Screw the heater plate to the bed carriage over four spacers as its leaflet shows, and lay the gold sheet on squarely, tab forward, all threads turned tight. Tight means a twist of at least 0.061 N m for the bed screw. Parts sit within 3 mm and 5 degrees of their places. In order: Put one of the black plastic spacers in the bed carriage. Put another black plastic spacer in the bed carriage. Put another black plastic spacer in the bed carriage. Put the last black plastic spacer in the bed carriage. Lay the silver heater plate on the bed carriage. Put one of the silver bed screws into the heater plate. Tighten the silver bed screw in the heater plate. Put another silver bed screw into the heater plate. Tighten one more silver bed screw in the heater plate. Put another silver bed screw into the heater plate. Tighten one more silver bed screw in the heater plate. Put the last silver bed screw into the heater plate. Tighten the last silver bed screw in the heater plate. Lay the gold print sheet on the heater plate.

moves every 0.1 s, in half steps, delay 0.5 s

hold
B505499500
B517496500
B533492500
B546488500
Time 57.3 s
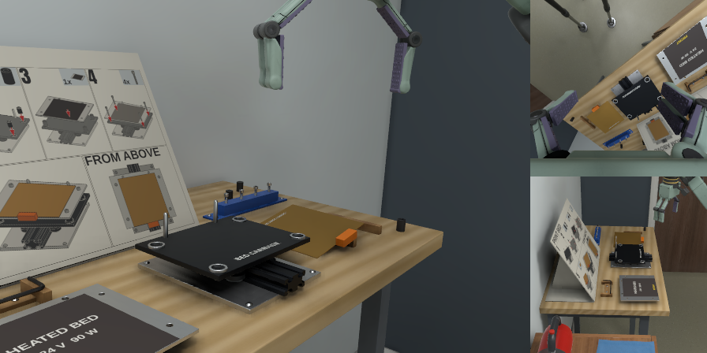C512 R518502381500600500403500476120e590478421

B552486500
B550487500
B540490500
B526494500
hold
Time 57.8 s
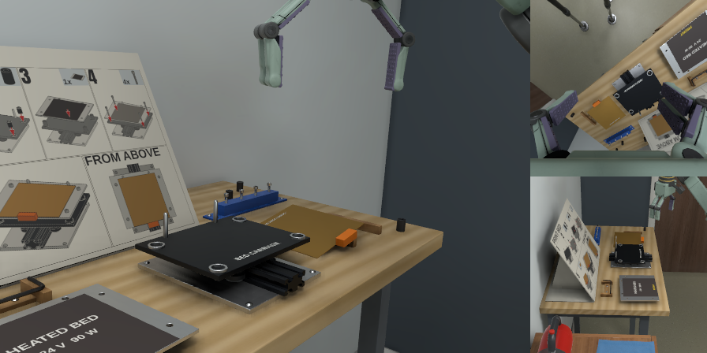C512 R518502393500600500403500476120e590477433

hold
hold
hold
hold
hold
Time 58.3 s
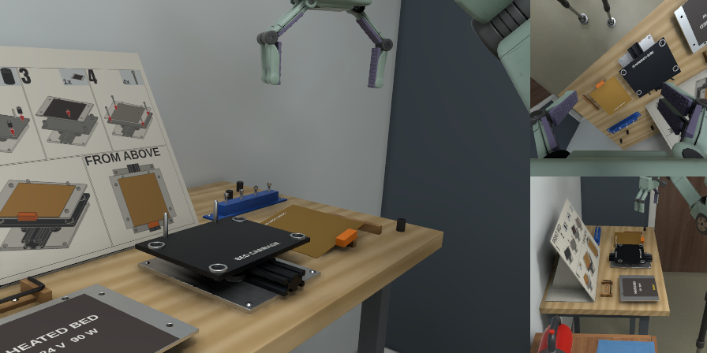C512 R518502413500600499403500476120e591478452

R502502502500500500460
R515512517500500500460
R531524535500500500460
R546536551500498500460e558544517
R554544561500498500460e583534504
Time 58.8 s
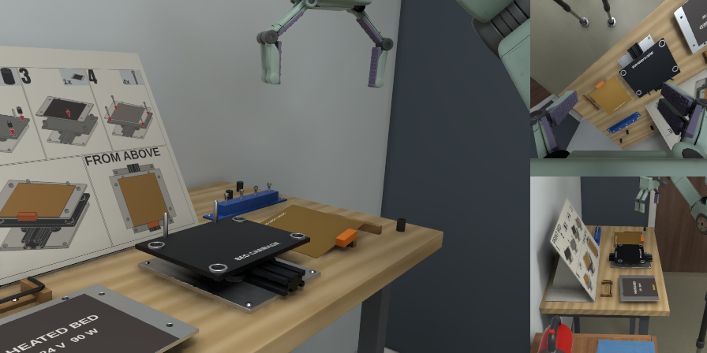C512 R518502412500600500403500476120e590478451

R558550566500498500460e601520487
R559552568500498500460e600522481
R559554566500498498460e593520475
R558554566500498498460e586518471
R558556564502498498467e584510463
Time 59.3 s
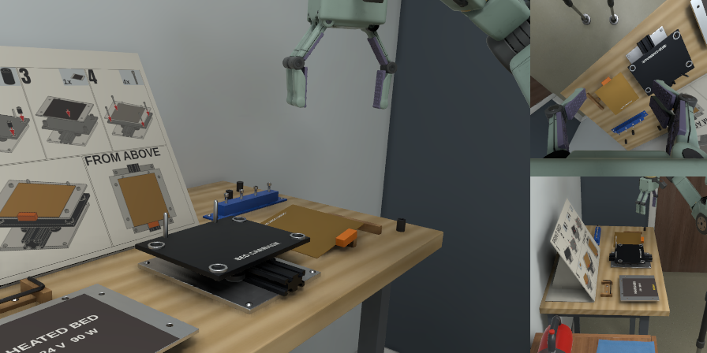C512 R527509422499600500403499475091e603485454

R554558561e572522468
R552560560e564524469
R552560560500498500500e560522468
R552560560e553530473
R548556553e545522473
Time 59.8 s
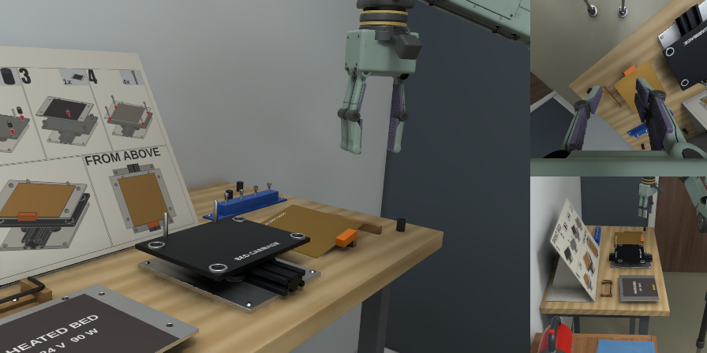C512 R542524440500600500404500473045e628490447

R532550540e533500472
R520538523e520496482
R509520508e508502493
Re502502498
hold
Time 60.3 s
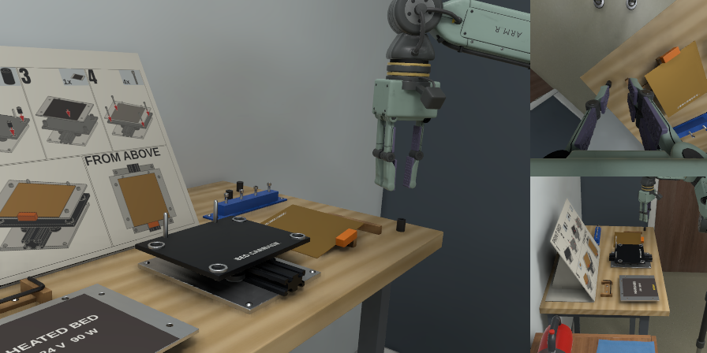C512 R556540455500600499404500472030e643498439

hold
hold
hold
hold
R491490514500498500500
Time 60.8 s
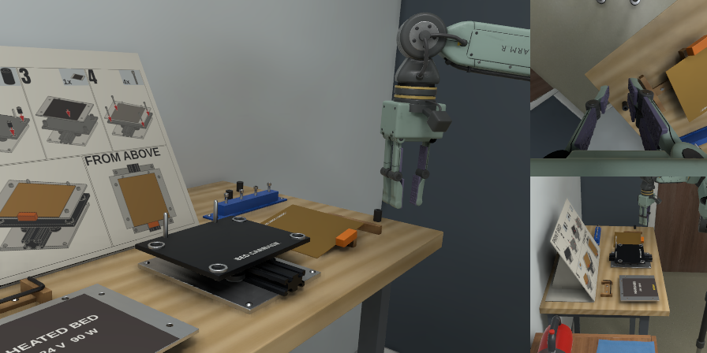C512 R558545458500600500404500473030e645497437

R481482531500496500500
R471488551500494500500
R467498560500494500500
R471510547
R484518529
R493514513
hold
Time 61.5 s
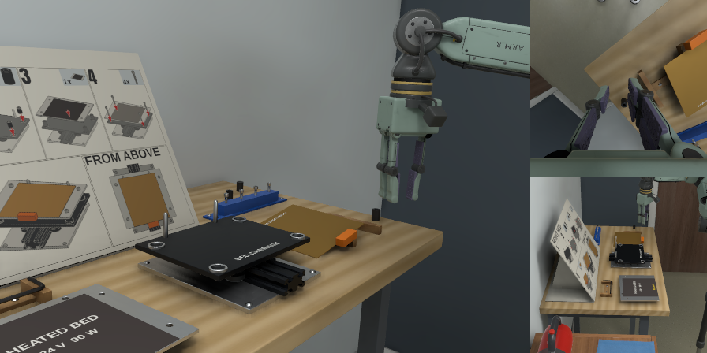C512 R556543463500600500404500471030e641496440

hold
hold
hold
hold
hold
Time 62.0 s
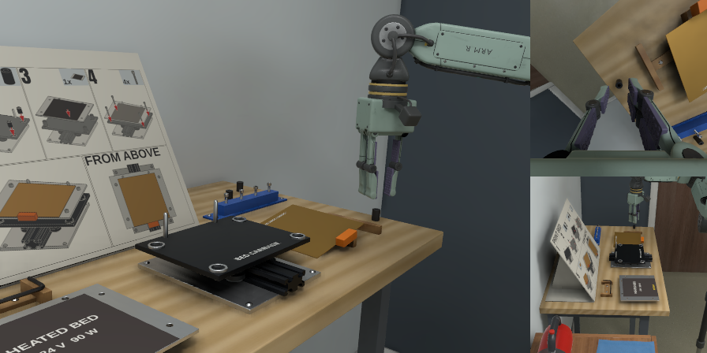C512 R551545471500600500405500469030e636498445

R500520500500498500493
R500538500
R500544500
R500538500
R500520500
R500508500
hold
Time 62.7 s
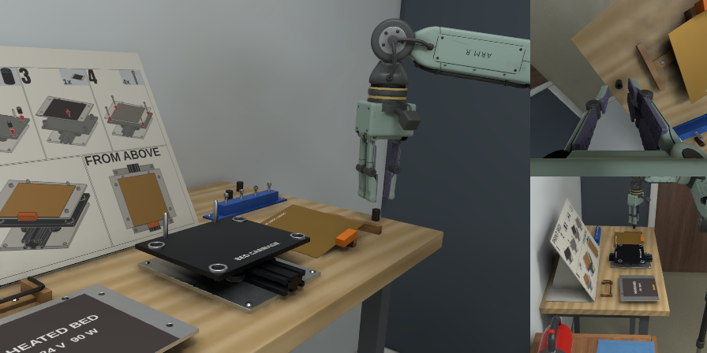C512 R551549471500600500405500468024e636500445

R500500500500500500486
hold
hold
hold
hold
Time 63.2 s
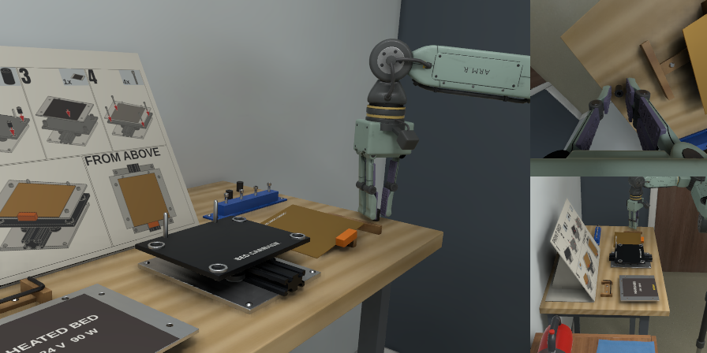C512 R551554471500600500405500468023e637502445

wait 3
R500474500
R497448497
R488432481500502500500
R475432462
R462450441500502500500e476456499
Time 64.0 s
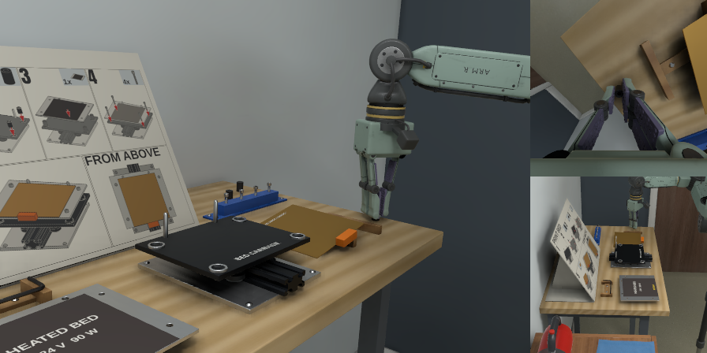C512 R551554471500600500405500468012e637502445

R448468426500504500500
R442480416
R444484416498504500500
R446486417
R445488414500504502500e443498527
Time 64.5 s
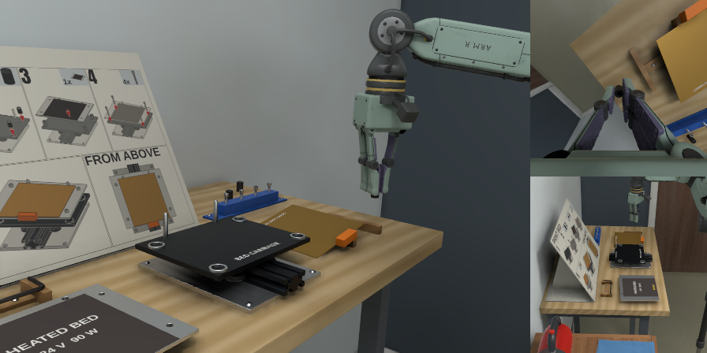C512 R546539464500600500405500469012e633493445

R444492416500504502500e434502529
R444496416498504500500e426502529
R444496416498504500500e419500526
R444500416e418494519
R449508424500502502500e418504519
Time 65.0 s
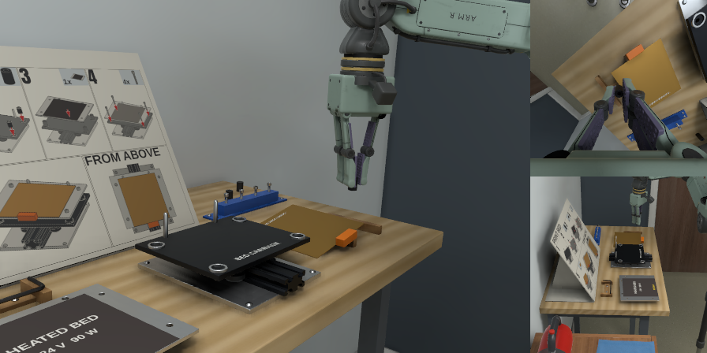C512 R533535444500600501404500472012e620486448

R459516436500504502500e427512517
R475528462
R491534486
R498524498
hold
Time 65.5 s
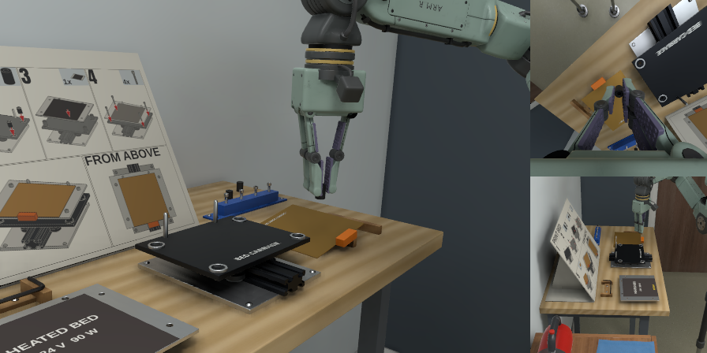C512 R518534421500600501403500475012e599485454

hold
hold
hold
hold
hold
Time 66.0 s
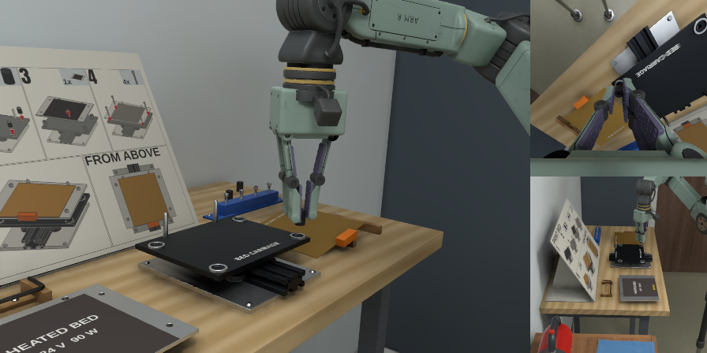C512 R513540414500600500403500477012e593488456

R498510502484500497500
R497520503473500492500
R497520503477500493500
R500512502
R500504502498500500500
R499502504502500500500
R500502502512500503500
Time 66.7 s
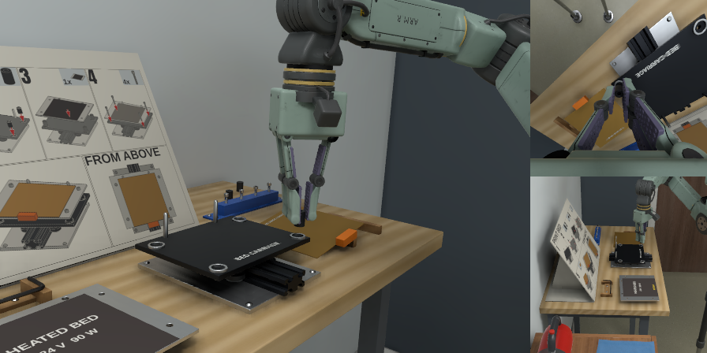C512 R513541414501600493403499476012e593493458

R500502498521500507500
R501504496519500506500
R500504498514500503500
hold
hold
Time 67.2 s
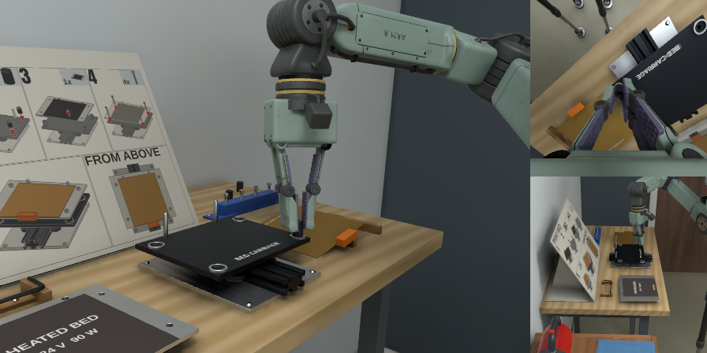C512 R513544415503599489403500476012e593494459

hold
R500502500500500500511
hold
hold
hold
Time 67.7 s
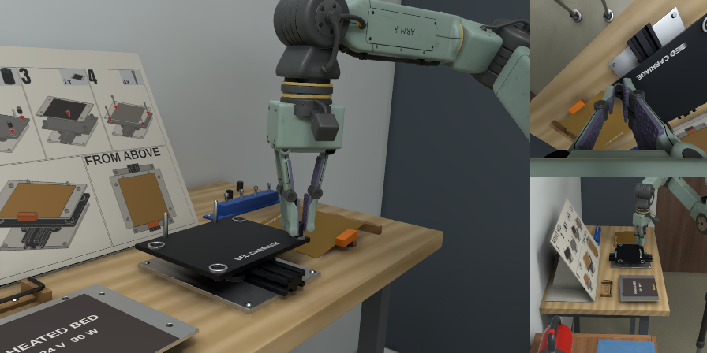C512 R513544414500600500403500476012e592490457

hold
hold
hold
hold
R500474502500500500507
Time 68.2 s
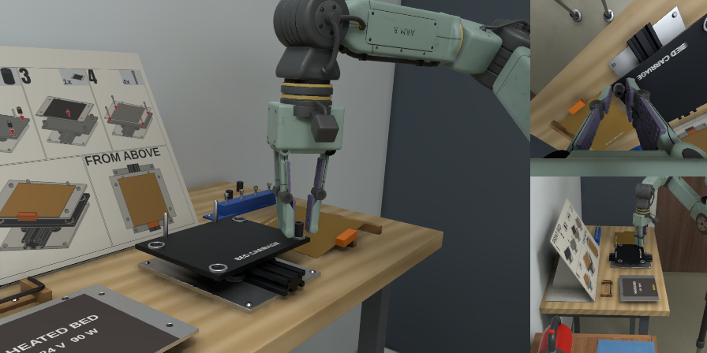C512 R513544414500600500403500476023e592490457

R498452510
R489454541
R482472574
R477488595
R476496601
R476500601502500500500
R474502601
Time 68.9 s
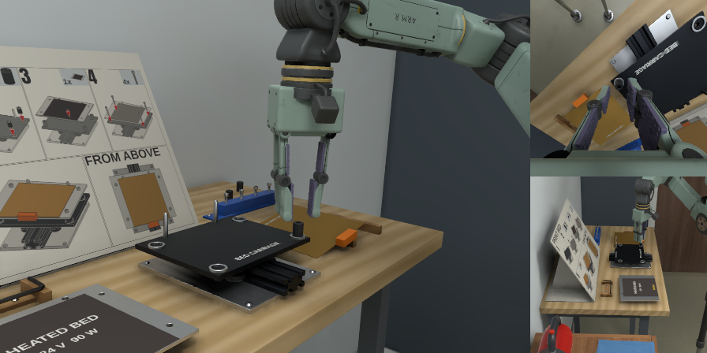C512 R511536420500600499403500476030e593488456

R474502603
R474504601
R476506601
R476508601
R474508603
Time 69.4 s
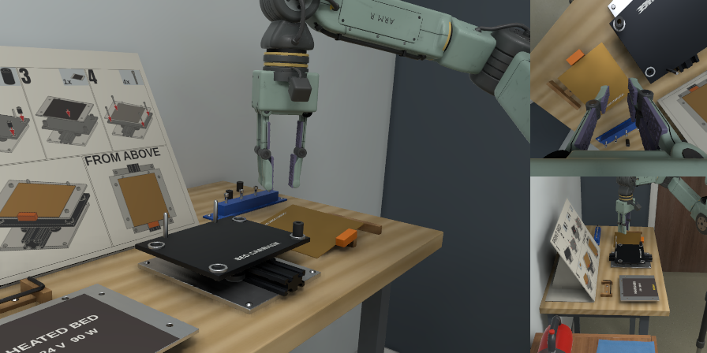C512 R506535444500600499403500476030e593493458

R474510603
R474512601
R474514603
R474514601
R475514599504500501500
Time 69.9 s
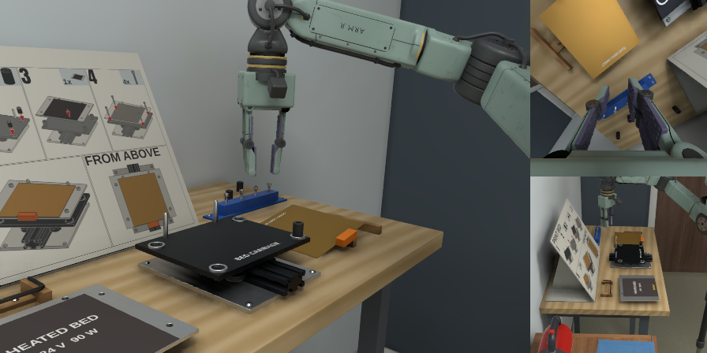C512 R498537474500600499403500476030e586497460

R473514598
R474514593
R482518566
R490522539
R494516517
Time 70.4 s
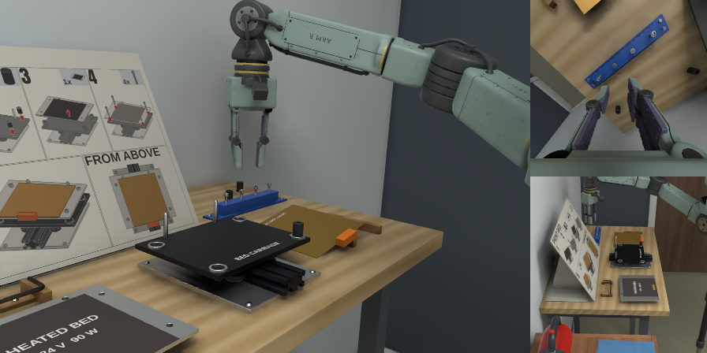C512 R492540498500600498403500476030e571500459

R497506505
hold
hold
hold
hold
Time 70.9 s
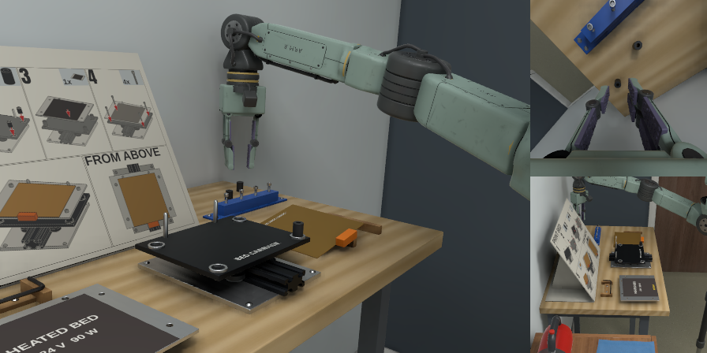C512 R489545512500600499403500476030e556503456

hold
R502518498500500500493
R507538497
R507546497
R502536498
R498520498
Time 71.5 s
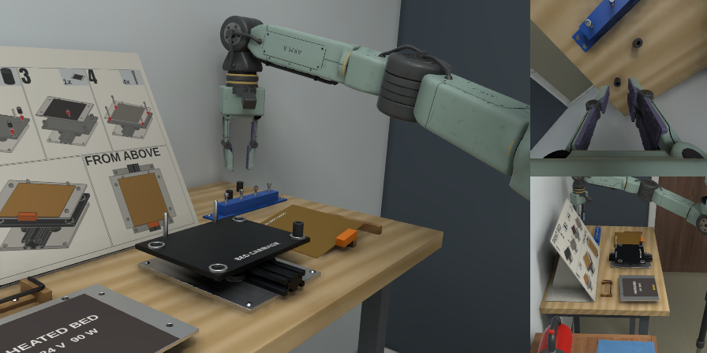C512 R489545512500600500403500476030e557503456

R500508500
hold
R500500500500500500487
hold
hold
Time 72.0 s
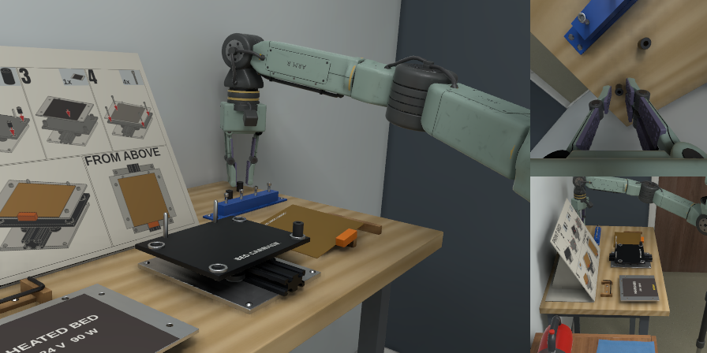C512 R489554512500600500403500476023e561507458

hold
R500500500500500500497
hold
hold
R500474500
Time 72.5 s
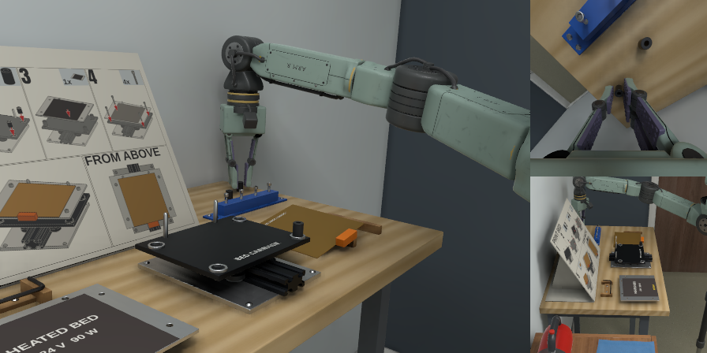C512 R489554512500600500403500476012e561507458

R501446496
R502430474
R501432449
R504452423
R506472405
R506482395
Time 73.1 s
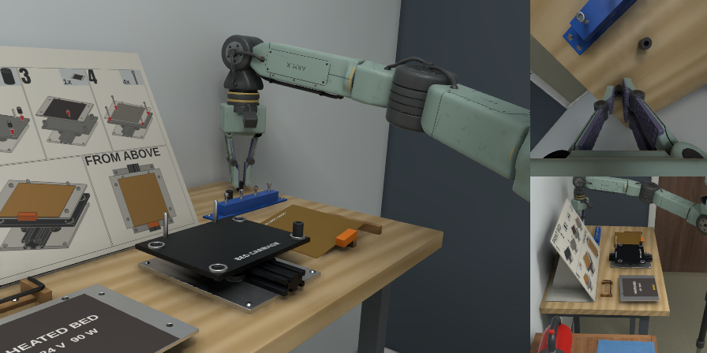C512 R489551512500600500403500476012e560504458

R504484396498498500500
R504486395
R504490395
R504492395
R505494393
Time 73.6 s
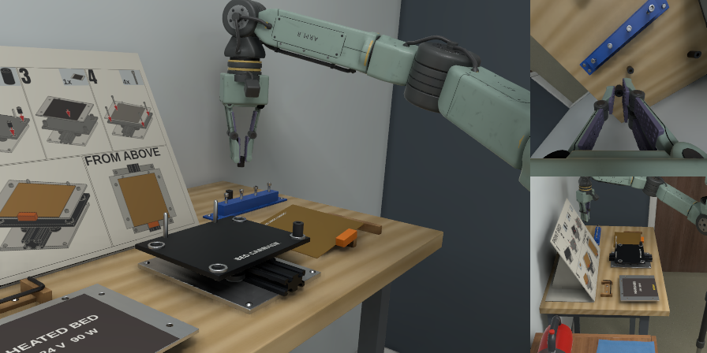C512 R490537494500600501403500476012e572497459

R506494395
R505498393
R504500395
R504502395
R505506401
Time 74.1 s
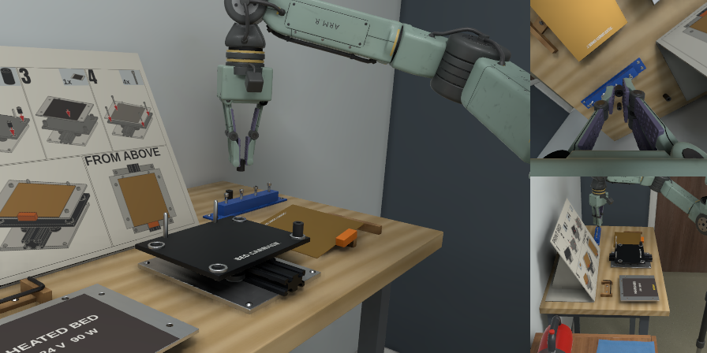C512 R492534467500600501403500475012e580494459

R504514417498498500500
R501530449
R498538479e499510504
R499526496
R500508500
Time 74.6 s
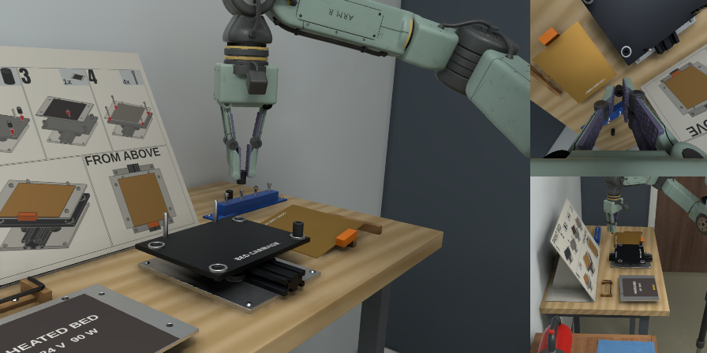C512 R493534436500600501403500475012e579491457

hold
hold
hold
hold
hold
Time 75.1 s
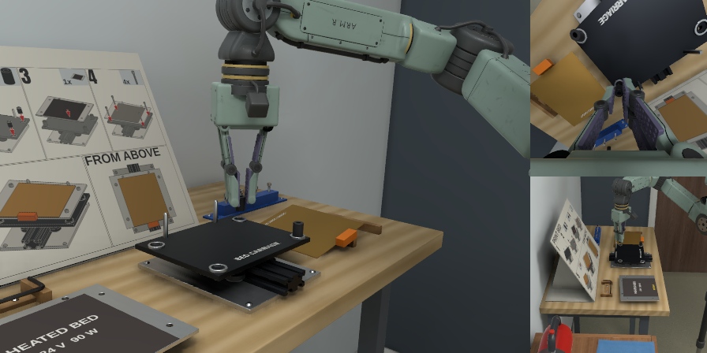C512 R493540430500600501403500475012e578492458

R500510502484500497500
R498518502473500494500
R497520503478500495500
R498512502490500498500
R500504502
R499502504502500500500
R500502502512500503500
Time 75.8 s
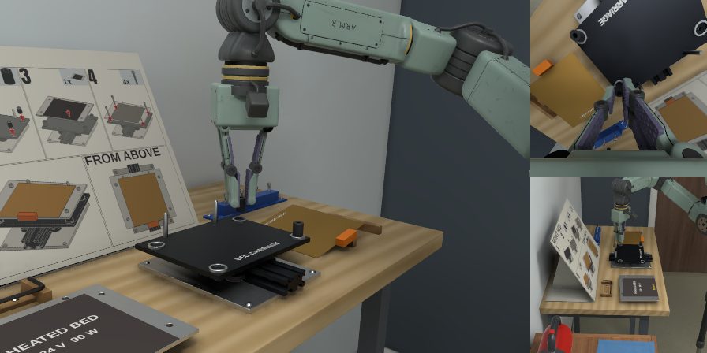C512 R493541430502600493403500475012e578496459

R500504498522500505500
R501504496520500504500
R500506498514502503500
hold
R500506500502500500500
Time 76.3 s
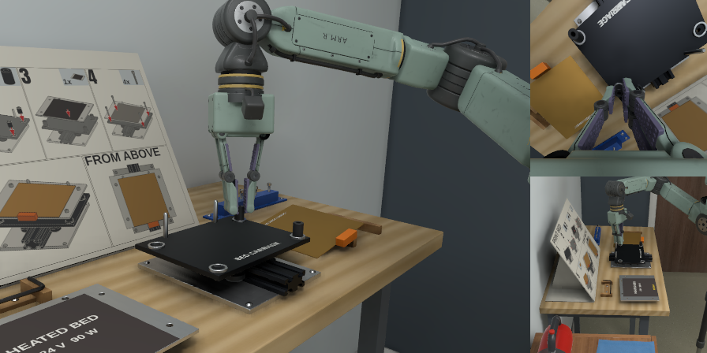C512 R493543430503599487403500474012e578497459

hold
hold
R500500500
hold
hold
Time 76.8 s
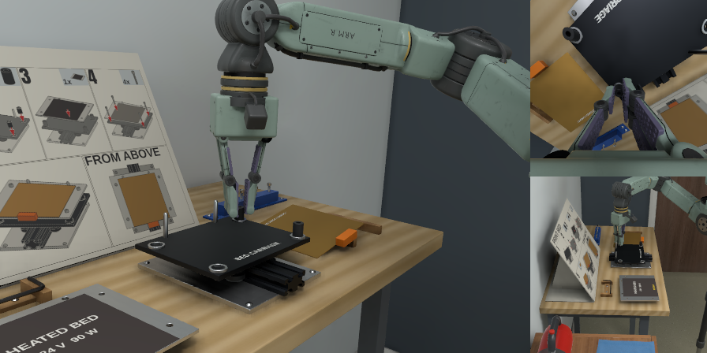C512 R493544430500600500403500475012e578494458

hold
R500500500500500500511
hold
hold
hold
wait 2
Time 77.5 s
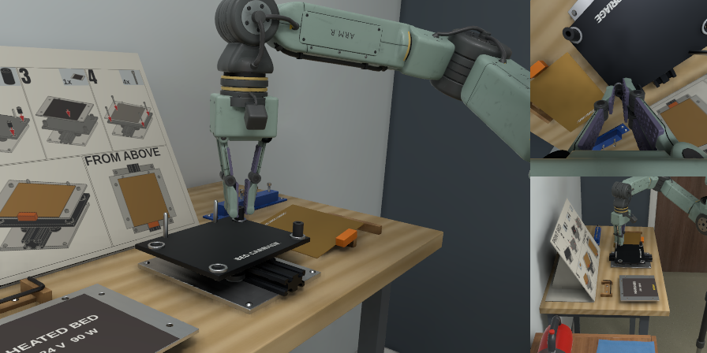C512 R493544430500600500403500475013e578494458

R500478502500500500507
R498458508
R496458538500498500500
R491474572
R488490594500498500500
R489498600500496500500
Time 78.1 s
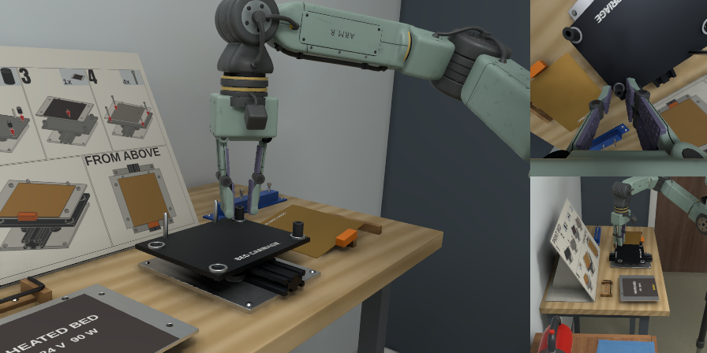C512 R493541430500600500403500475026e578493458

R489504600
R487506599502496500500
R487510597502496500500
R487514599502496500500
R487518599502496500500
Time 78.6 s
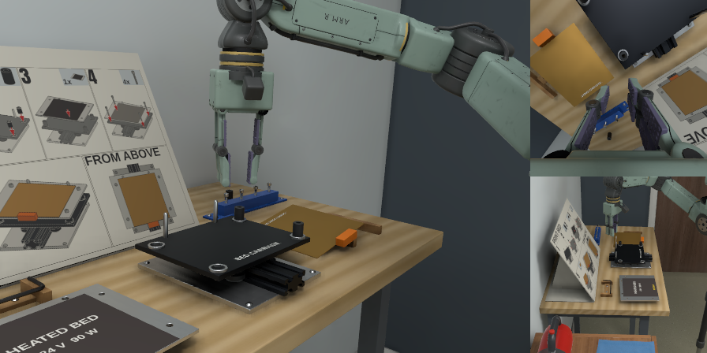C512 R491536448500600499404500473030e579493458

R487520597502496500500
R488520596502496500500
R489520588
R491522561504498501500
R494526536
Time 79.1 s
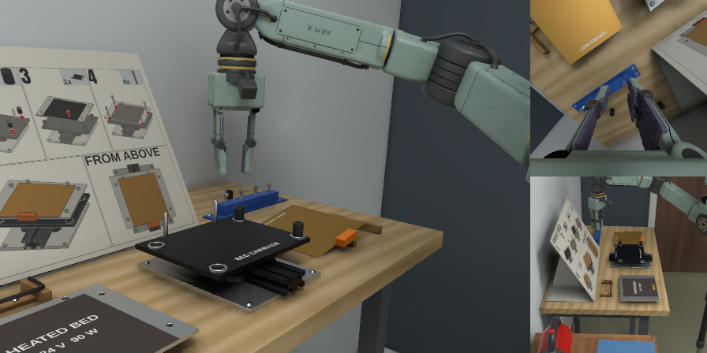C512 R488539474500600499405500469030e574498459

R497518514
hold
hold
hold
hold
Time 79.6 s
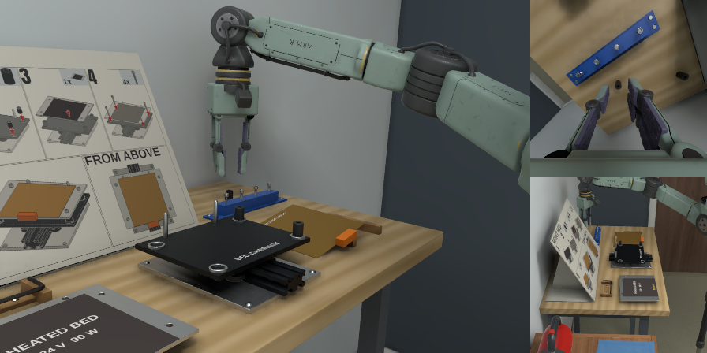C512 R485545493500600499405500467030e567501459

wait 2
R500518498500500500493
R500538498
R500544498
R500536500
R500520500
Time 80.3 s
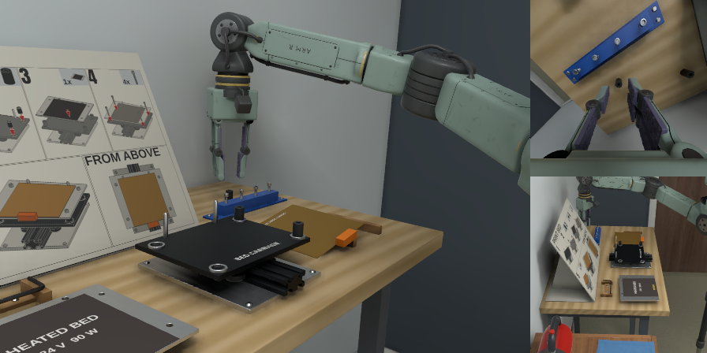C512 R485545493500600500405500467030e567502459

R500508500
hold
R500500500500500500487
hold
hold
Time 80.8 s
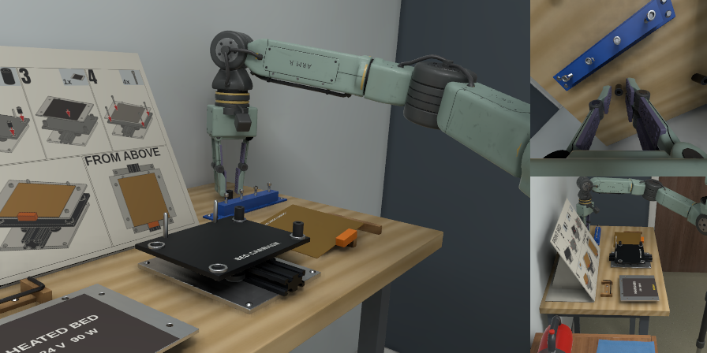C512 R485554493500600500405500467023e569506460

hold
hold
R500500500500500500497
hold
hold
hold
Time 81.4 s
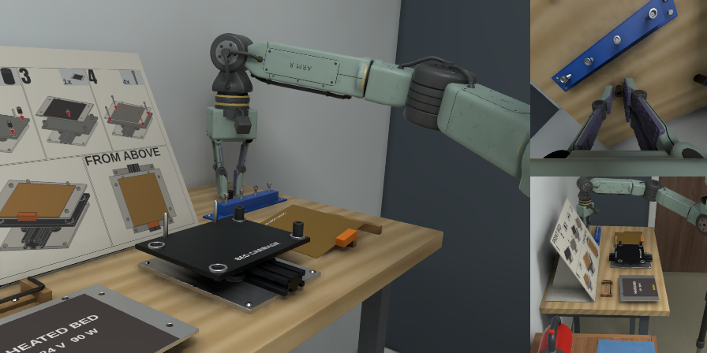C512 R485554493500600500405500467012e569506460

hold
R500474500
R499446496
R500432473
R500434445500498500500
R501454420
R499472402498498500500
R499484398498498500500
R498486395498498500500
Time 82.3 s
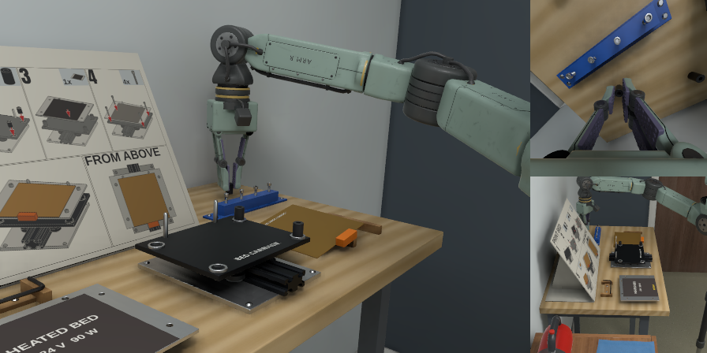C512 R485547492500600500405500467012e568502459

R496486395498498500500
R492488394
R488490393498498500500
R484492394498498500500
R480494395498498500500
